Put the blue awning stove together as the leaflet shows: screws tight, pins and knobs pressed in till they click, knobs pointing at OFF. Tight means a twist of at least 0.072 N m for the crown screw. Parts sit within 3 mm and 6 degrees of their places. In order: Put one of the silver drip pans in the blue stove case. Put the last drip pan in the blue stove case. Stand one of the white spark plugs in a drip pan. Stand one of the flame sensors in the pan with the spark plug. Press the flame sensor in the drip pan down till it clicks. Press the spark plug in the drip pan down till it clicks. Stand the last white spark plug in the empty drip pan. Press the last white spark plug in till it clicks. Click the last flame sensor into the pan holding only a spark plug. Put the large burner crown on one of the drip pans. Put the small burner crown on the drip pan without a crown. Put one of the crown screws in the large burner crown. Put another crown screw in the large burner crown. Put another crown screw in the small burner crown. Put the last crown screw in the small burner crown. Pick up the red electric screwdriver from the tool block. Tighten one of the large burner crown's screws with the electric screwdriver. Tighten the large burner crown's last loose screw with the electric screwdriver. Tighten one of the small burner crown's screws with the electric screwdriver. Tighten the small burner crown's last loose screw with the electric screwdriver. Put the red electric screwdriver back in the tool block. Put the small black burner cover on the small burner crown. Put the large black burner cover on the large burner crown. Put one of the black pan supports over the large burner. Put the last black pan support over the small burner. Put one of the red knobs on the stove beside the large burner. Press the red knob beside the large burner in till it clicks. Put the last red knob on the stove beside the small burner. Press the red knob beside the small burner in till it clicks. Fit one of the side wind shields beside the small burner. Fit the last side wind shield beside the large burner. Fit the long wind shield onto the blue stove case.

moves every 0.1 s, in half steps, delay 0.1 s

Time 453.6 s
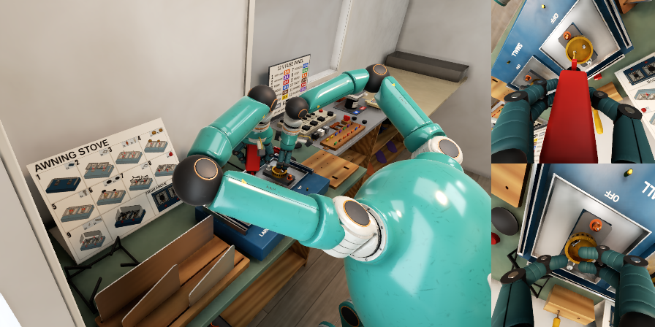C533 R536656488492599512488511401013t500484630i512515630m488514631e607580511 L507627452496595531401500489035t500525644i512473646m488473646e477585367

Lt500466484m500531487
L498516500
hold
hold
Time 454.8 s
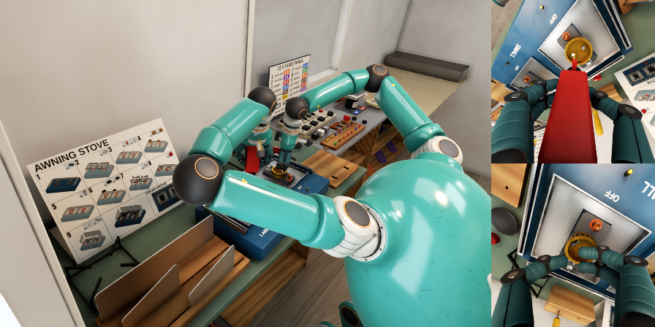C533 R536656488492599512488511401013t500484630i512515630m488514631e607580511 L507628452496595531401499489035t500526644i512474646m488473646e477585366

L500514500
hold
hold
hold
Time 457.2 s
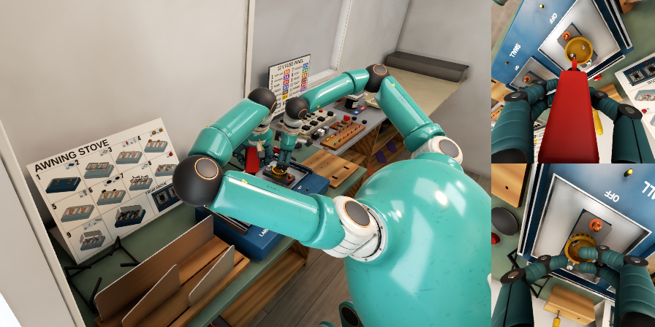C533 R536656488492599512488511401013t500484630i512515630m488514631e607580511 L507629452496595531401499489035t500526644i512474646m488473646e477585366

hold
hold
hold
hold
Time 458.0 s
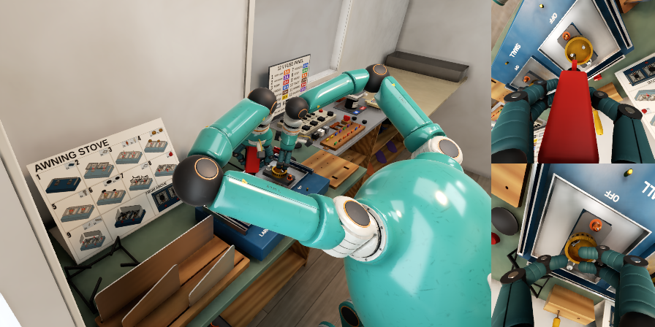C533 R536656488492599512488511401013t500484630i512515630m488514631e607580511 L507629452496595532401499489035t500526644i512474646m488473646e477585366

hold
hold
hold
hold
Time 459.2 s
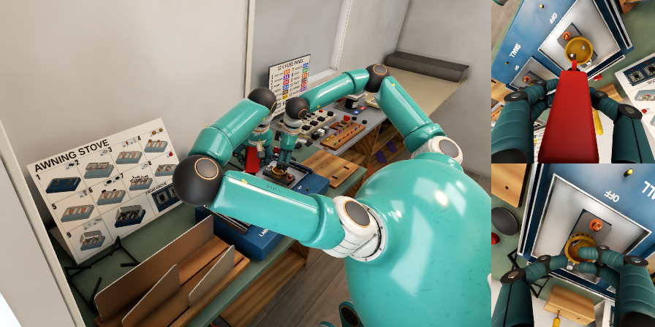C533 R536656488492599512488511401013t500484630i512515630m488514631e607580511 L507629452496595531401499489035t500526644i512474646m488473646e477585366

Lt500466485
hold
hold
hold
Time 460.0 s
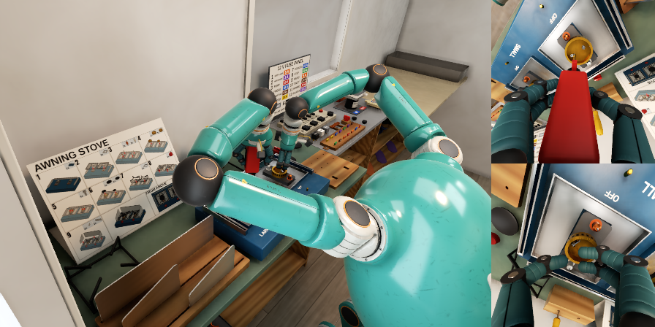C533 R536656488492599512488511401013t500484630i512515630m488514631e607580511 L507629452496595532401499489035t500526645i512474646m488474646e477585366

hold
hold
hold
hold
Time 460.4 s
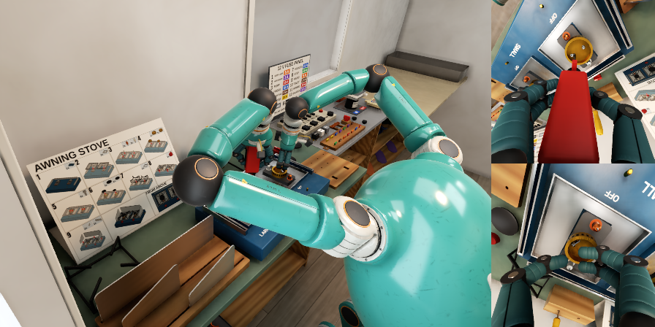C533 R536656488492599512488511401013t500484630i512515630m488514631e607580511 L507629452496595531401499489035t500526645i512474646m488474646e477585366

hold
hold
hold
hold
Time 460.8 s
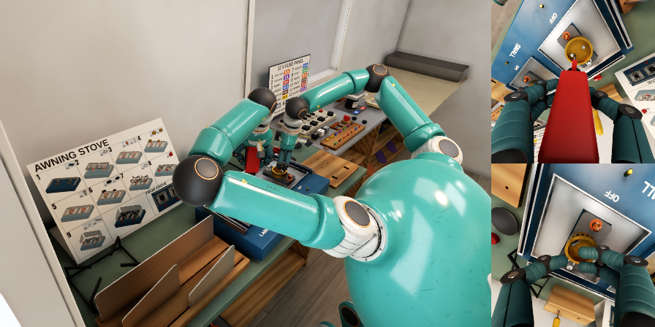C533 R536656488492599512488511401013t500484630i512515630m488514631e607580511 L507629452496595532401499489035t500526645i512474646m488474646e477585366

hold
hold
hold
hold
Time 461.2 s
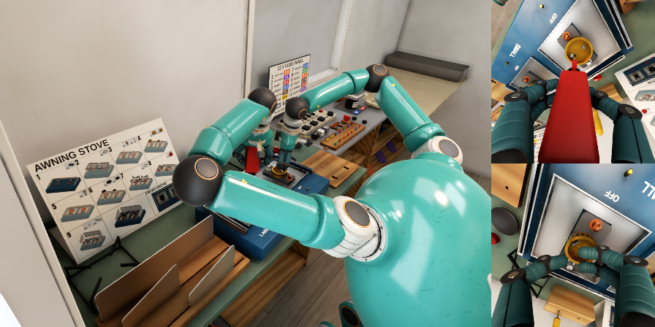C533 R536656488492599512488511401013t500484630i512515630m488514631e607580511 L507629452496595532401499489035t500526645i512474646m488474646e477585366

hold
hold
hold
hold
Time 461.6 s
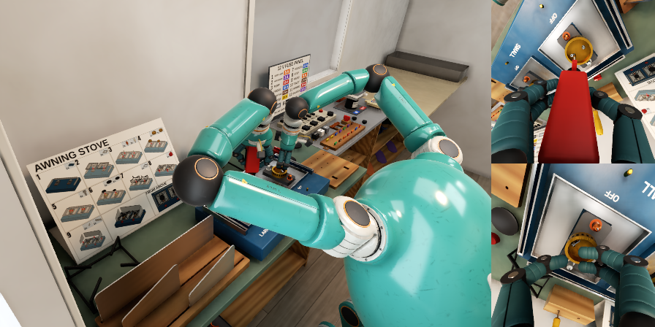C533 R536656488492599512488511401013t500484630i512515630m488514631e607580511 L507629452496595531401499489035t500526645i512474646m488474646e477585366

hold
hold
hold
hold
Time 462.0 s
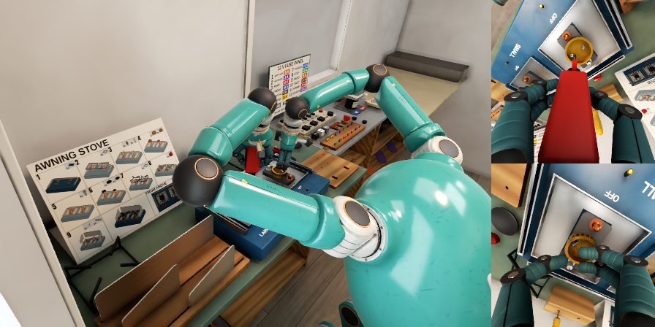C533 R536656488492599512488511401013t500484630i512515630m488514631e607580511 L507629452496595531401499489035t500526645i512474646m488474646e477585366

hold
hold
hold
hold
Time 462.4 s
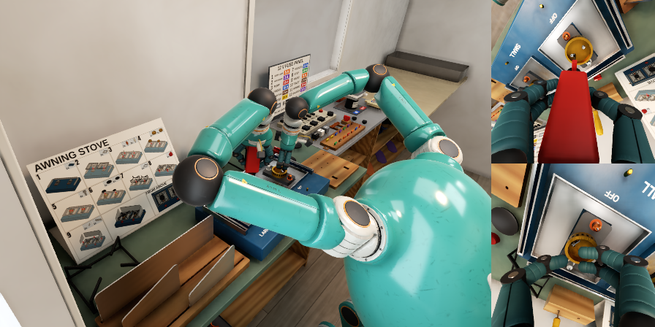C533 R536656488492599512488511401013t500484630i512515630m488514631e607580511 L507629452496595532401499489035t500526645i512474646m488474646e477585366

hold
hold
hold
hold
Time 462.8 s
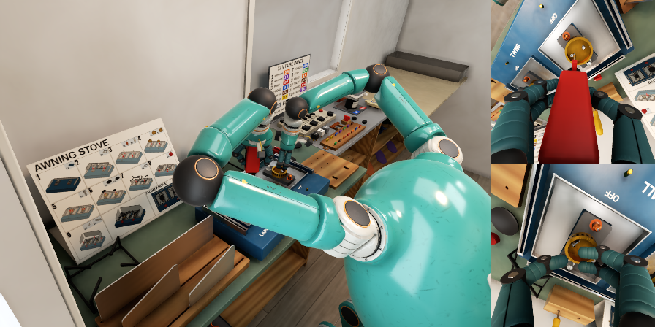C533 R536656488492599512488511401013t500484630i512515630m488514631e607580511 L507629452496595532401499489035t500526645i512474646m488474646e477585366

hold
hold
hold
hold
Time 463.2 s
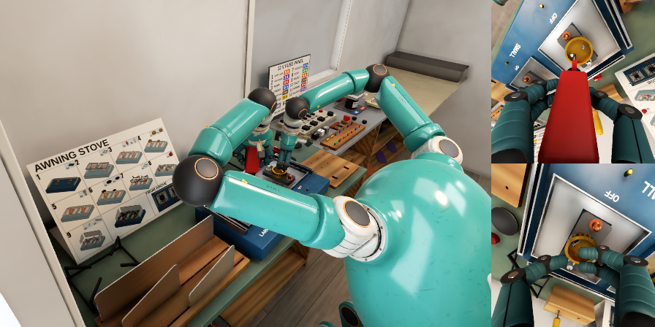C533 R536656488492599512488511401013t500484630i512515630m488514631e607580511 L507629452496595531401499489035t500526645i512474646m488474646e477585366

hold
hold
hold
hold
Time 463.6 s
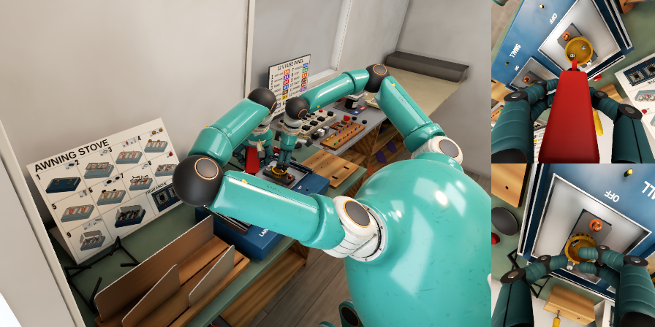C533 R536656488492599512488511401013t500484630i512515630m488514631e607580511 L507629452496595532401499489035t500526645i512474646m488474646e477585366

hold
hold
hold
hold
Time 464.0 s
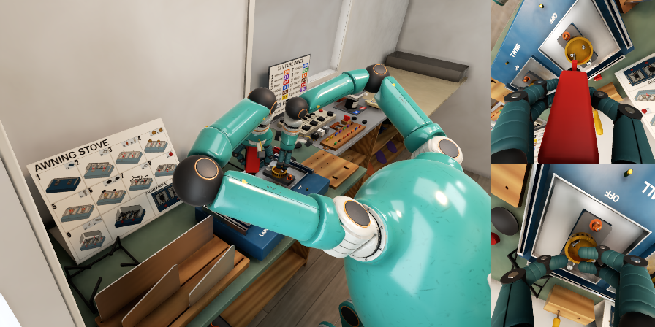C533 R536656488492599512488511401013t500484630i512515630m488514631e607580511 L507629452496595532401499489035t500526645i512474646m488474646e477585366

hold
hold
hold
hold
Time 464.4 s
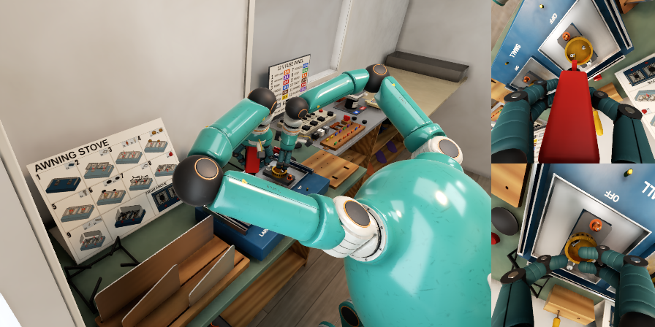C533 R536656488492599512488511401013t500484630i512515630m488514631e607580511 L507629452496595532401499489035t500526645i512474646m488474646e477585366

hold
hold
L500508500
L500502500
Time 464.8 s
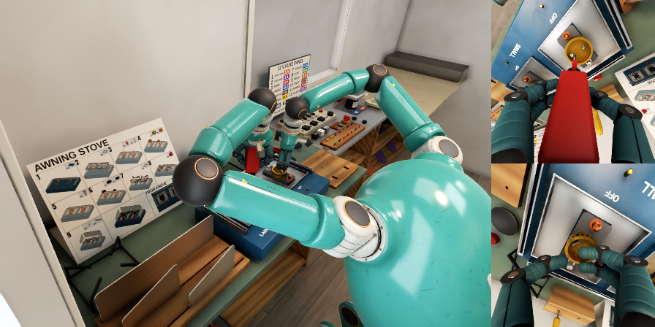C533 R536656488492599512488511401013t500484630i512515630m488514631e607580511 L507629452496595531401499489035t500526645i512474646m488474646e477585366

L500496500498496498500
L500492500500490498500
L500484500
L500474500
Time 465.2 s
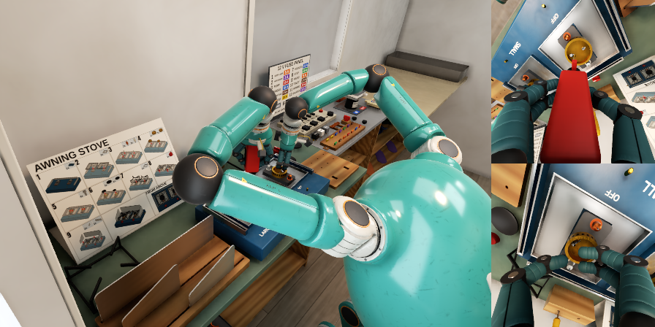C533 R536656488492599512488511401013t500484630i512515630m488514631e607580511 L506628452495595530401500485035t500526645i512474646m488474646e478584367

L498472506500506500500
L496476512500510500500
L498486508
L500492502500502500500
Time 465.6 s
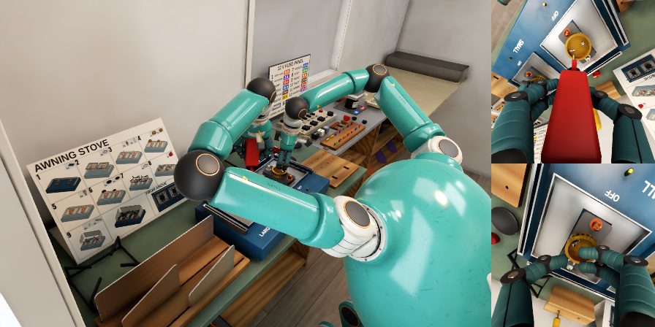C533 R536656488492599512488511401013t500484630i512515630m488514631e607580511 L506623453496595531401500489035t500526645i512474646m488474646e478583368

hold
L500498500
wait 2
L492506496
L486512492
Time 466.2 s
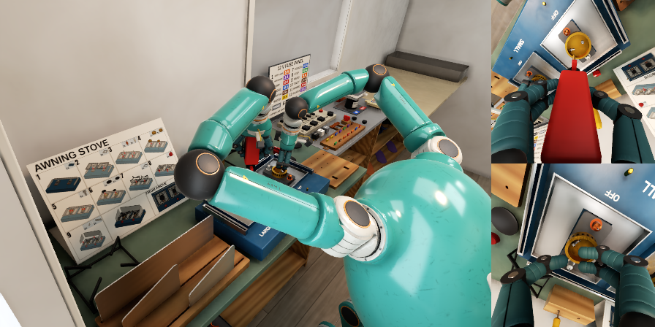C533 R536656488492599512488511401013t500484630i512515630m488514631e607580511 L506622454497595531401500489035t500526645i512474646m488474646e478583368

L488514492
L496514496
L500514500
L500512500
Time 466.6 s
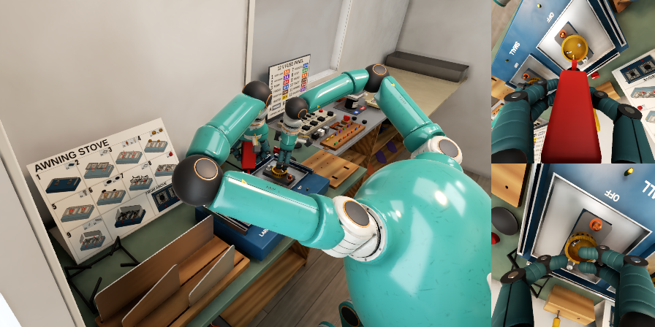C533 R536656488492599512488511401013t500484630i512515630m488514631e607580511 L504625452497595531401500489035t500526645i512474646m488474646e477585366

L500506500
hold
hold
hold
hold
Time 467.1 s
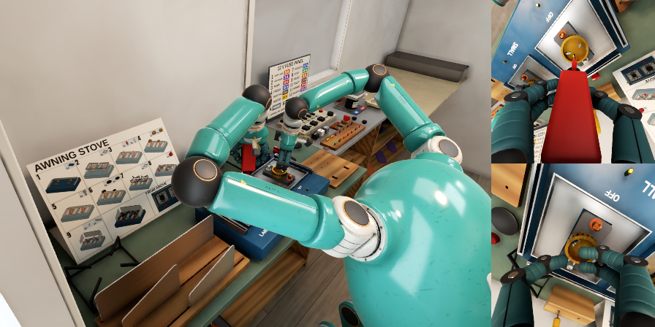C533 R536656488492599512488511401013t500484630i512515630m488514631e607580511 L504627452497595531401500489035t500526645i512474646m488474646e477585366

L500500500
L500502500
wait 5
L500500498
L500502498
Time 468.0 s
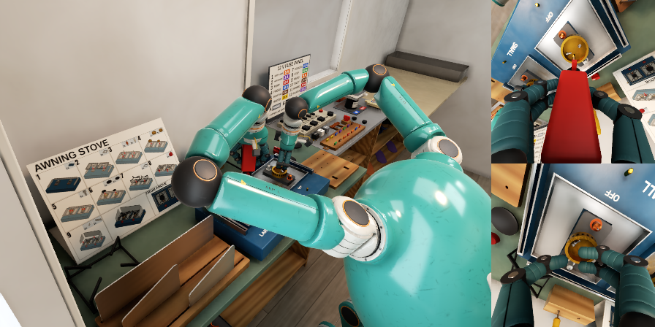C533 R536656488492599512488511401013t500484630i512515630m488514631e607580511 L504628453497595531401500489035t500526645i512474646m488474646e477586366

hold
hold
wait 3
L500490500
L502478500
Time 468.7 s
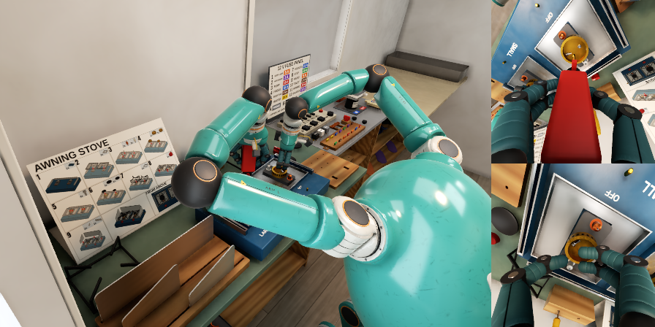C533 R536656488492599512488511401013t500484630i512515630m488514631e607580511 L504628452497595531401500489035t500526645i512474646m488474646e477586366

L502472500
L500474500
L500484500
L500494500
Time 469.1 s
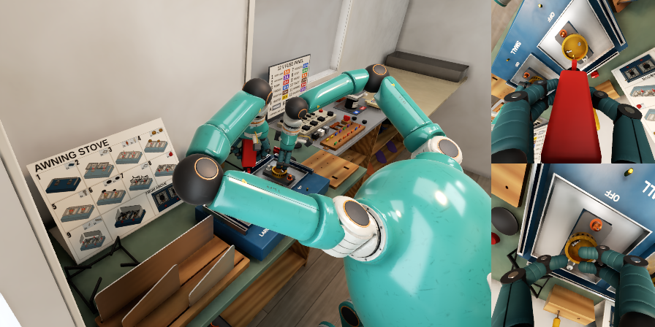C533 R536656488492599512488511401013t500484630i512515630m488514631e607580511 L504623452497595531401500489035t500526645i512474646m488474646e478584366

hold
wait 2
L518498502
L534500502
L532502502
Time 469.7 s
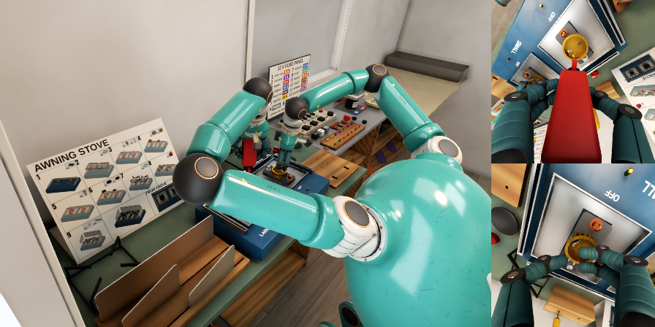C533 R536656488492599512488511401013t500484630i512515630m488514631e607580511 L505623453497595531401500489035t500526645i512474646m488474646e478584367

L520506502e504490506
L508512500
L502514500
L498512498t500466486i500530488m500531486
